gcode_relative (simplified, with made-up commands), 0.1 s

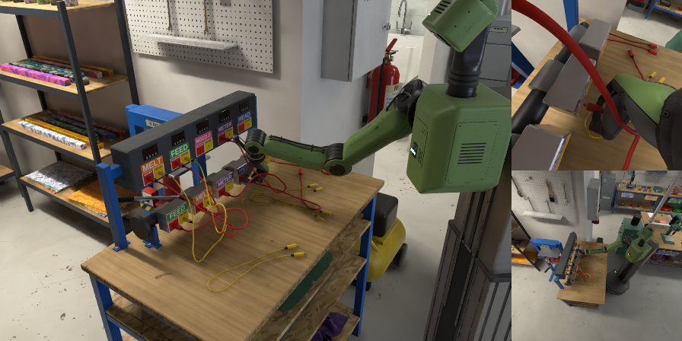R 563 -436 63, 44 7 -90, -60 -72 -35, 2, tips 18 34 105, 19 58 108, 7 45 63, -10 43 56. Base. Camera 537 942 855, 0 -88 -47, -100 2 -3

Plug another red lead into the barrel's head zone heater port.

G91 G1 X2.1 Y-1.1 Z0.2 A0.0 B0.0 C0.0 S0.0
